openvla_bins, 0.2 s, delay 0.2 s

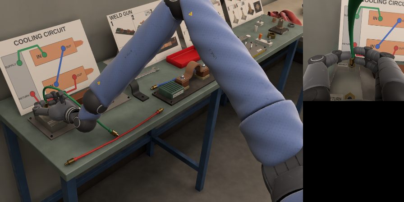R -415 -2 1345, -72 -27 64, 69 -40 61, 5, tips 0 -17 158, 15 8 160, -15 13 160. Base. Camera 856, 5 -83 -56

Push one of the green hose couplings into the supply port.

129 121 122 128 128 128 0 128 128 128 128 128 128 128 128 128 128 128 128
